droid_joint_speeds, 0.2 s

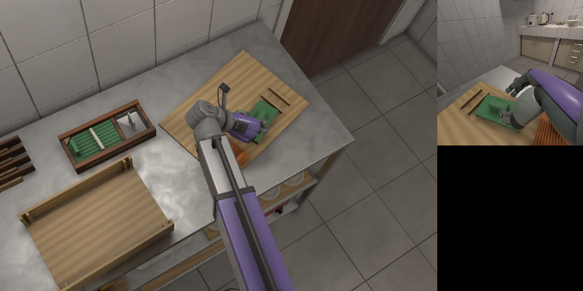R joints 37 79 144 -54 -86 158, 452 -524 98, 9 -67 -74, -99 -13 -1, 38, tips 15 21 122, 24 74 123, 6 74 123, -8 31 78, -18 32 70. Torso joints 621. Base. Camera 217 179 1411, 18 -39 -90, -80 -60 9

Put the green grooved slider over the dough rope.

[0.06, -0.05, 0.029, -0.04, 0.01, 0.09, 0.59, 0.000, 0.000, 0.000, 0.000, 0.000, 0.000, 0.000, 0.000, 0.000, 0.000, 0.000, 0.000, 0.000, 0.000, 0.000, 0.000, 0.000, 0.000, 0.00]
